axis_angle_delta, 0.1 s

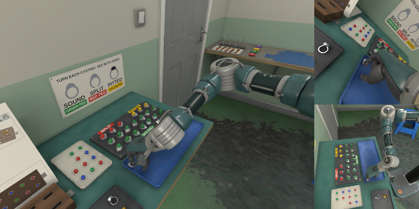R 552 -49 21, -1 0 -100, 99 -11 -1, 19, tips 15 23 125, 15 70 126, 6 43 74, -10 40 66, -21 39 60. Base. Camera 322 292 550, 35 -76 -55, -90 -43 1

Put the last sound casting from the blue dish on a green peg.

position: -0.4 -1.4 0.1; rotation: -0.05 -0.06 -1.00 5.5; gripper: 1.9; thumb: 0.0 0.0 0.0; index: 0.0 0.0 0.0; middle: 0.0 0.0 0.0; ring: 0.0 0.0 0.0; little: 0.0 0.0 0.0
base: 0.0 0.0 0.0
